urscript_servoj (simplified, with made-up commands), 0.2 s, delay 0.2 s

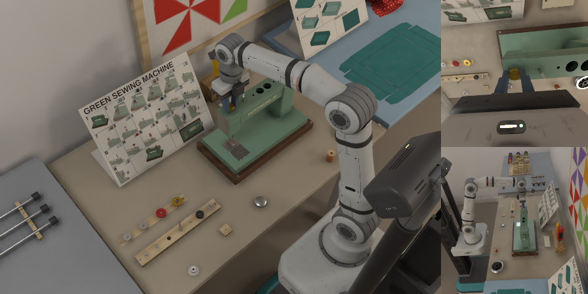R joints -6 13 88 0 80 7, 550 55 1038, -1 0 -100, -1 -100 0, 25. Torso joints 342. Base. Camera -146 721 2079, 45 -41 -79, -67 -75 0
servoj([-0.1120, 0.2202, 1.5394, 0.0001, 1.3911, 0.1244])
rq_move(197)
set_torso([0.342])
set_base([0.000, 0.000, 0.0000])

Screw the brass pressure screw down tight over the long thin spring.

servoj([-0.1121, 0.2191, 1.5494, 0.0000, 1.3810, 0.1244])
rq_move(254)
